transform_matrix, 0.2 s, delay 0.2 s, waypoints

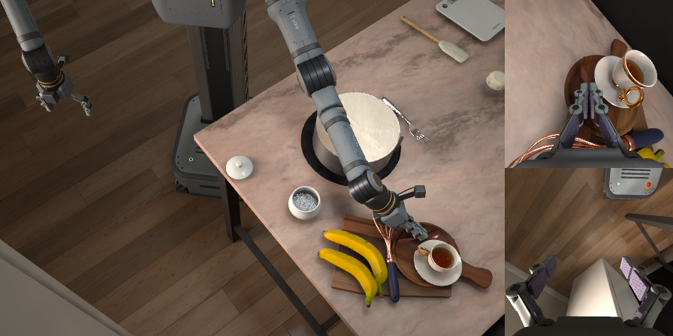R 401 -337 83, 0 0 -100, 0 100 0, 106. L 633 675 50, 18 75 -63, 93 8 36, 1. Camera 1132 314 1245, -47 -7 -88, -14 99 -1
right matrix: -1.000 0.000 -0.001 0.401 0.000 1.000 0.001 -0.337 0.001 0.001 -1.000 0.083; gripper: 0.106
left matrix: -0.320 0.931 0.175 0.633 0.653 0.083 0.753 0.675 0.686 0.356 -0.634 0.050; gripper: 0.001

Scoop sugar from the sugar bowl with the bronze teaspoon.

right matrix: -1.000 0.000 0.000 0.402 0.000 1.000 0.000 -0.336 0.000 0.000 -1.000 0.083
left matrix: -0.313 0.934 0.174 0.634 0.654 0.079 0.752 0.673 0.689 0.349 -0.635 0.044; gripper: 0.016
